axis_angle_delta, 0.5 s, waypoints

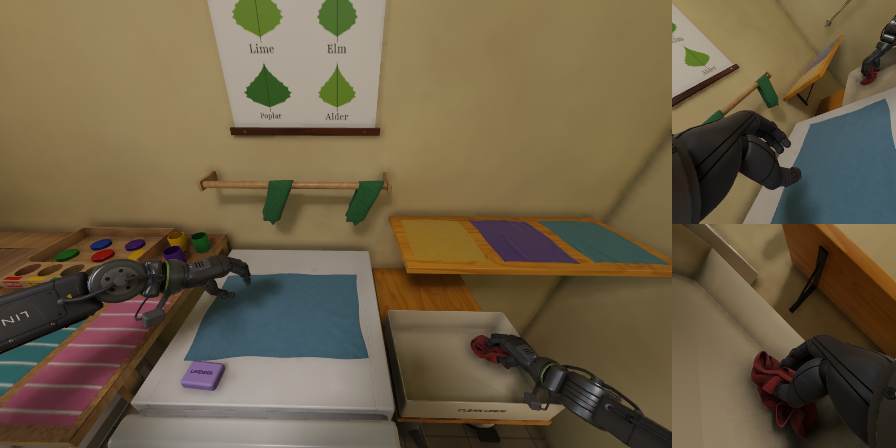R 484 -436 41, 40 8 -91, 90 17 40, 9, tips 12 30 104, 18 51 105, 3 52 105, -11 48 103, -24 47 92. L 497 221 282, 27 -32 -91, -59 69 -42, 29, tips 12 -19 105, 18 -60 106, 3 -60 105, -10 -61 102, -24 -62 92. Base. Head 0 32. Camera 142 0 669, 85 0 -53, 0 -100 0

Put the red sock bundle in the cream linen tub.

right position: -0.4 -0.1 0.0; rotation: -0.08 -0.43 -0.90 0.1; gripper: 0.0; thumb: 0.3 2.0 -0.8; index: -0.1 -1.2 -0.5; middle: 0.1 -0.6 -0.2; ring: 0.1 -0.3 -0.1; little: 0.0 0.0 0.0
left gripper: 2.9; thumb: 0.0 0.0 0.0; index: 0.0 0.0 0.0; middle: 0.0 0.0 0.0; ring: 0.0 0.0 0.0; little: 0.0 0.0 0.0
base: 0.0 0.0 0.0
